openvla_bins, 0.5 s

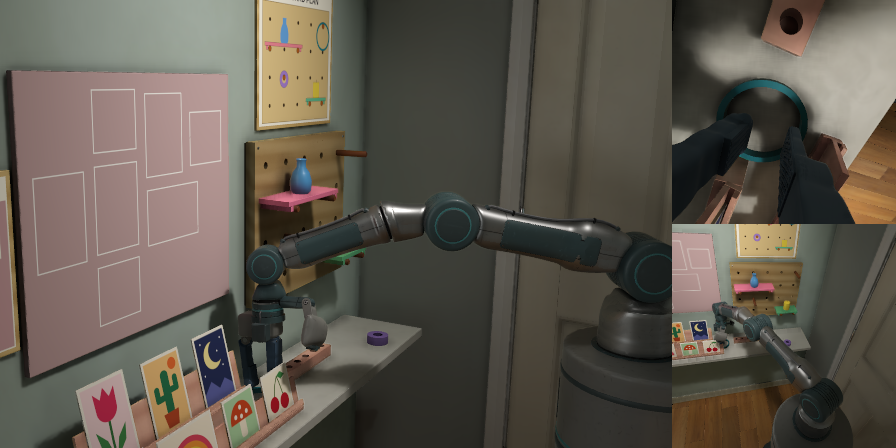R -134 328 1545, 2 100 8, 93 1 -36, 31. Base. Camera 665, 2 -98 -19

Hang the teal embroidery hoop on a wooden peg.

128 144 130 128 128 128 157 128 128 128
